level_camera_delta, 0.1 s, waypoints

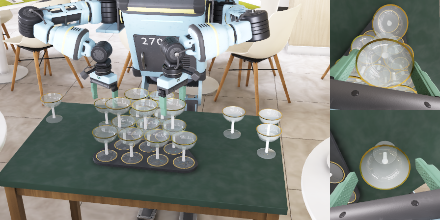R -251 840 1644, -1 100 -1, -77 0 64, 106. L 22 735 1386, 1 100 1, -63 1 -77, 91. Base. Camera 960, 0 48 88, 100 1 0

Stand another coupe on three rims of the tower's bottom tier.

R500522500500500500500 L497512502499500500494 B499500500
